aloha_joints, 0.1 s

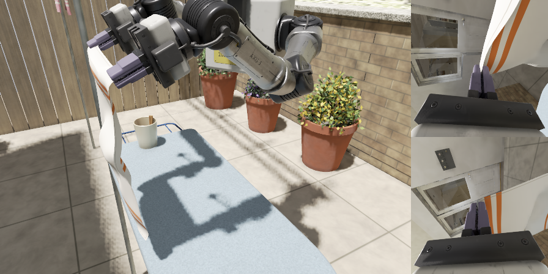R joints 122 6 -119 81 60 -86 15, 678 -69 1316, 78 -49 -39, -33 21 -92, 2. L joints 78 12 -26 54 52 -60 75, 817 152 1315, 78 -49 -39, -33 21 -92, 2. Torso joints 409. Base. Camera 1119 500 1444, -74 -47 -48, -53 85 -2
[1.360, 0.208, -0.458, 0.941, 0.914, -1.046, 1.305, 0.02, 2.134, 0.111, -2.082, 1.408, 1.052, -1.505, 0.269, 0.02, 0.409, 0.000, 0.000, 0.000]

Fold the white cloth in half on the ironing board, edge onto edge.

[1.350, 0.171, -0.455, 0.878, 0.915, -0.930, 1.264, 0.00, 2.110, 0.114, -2.127, 1.397, 0.969, -1.480, 0.300, 0.00, 0.410, 0.000, 0.000, 0.000]
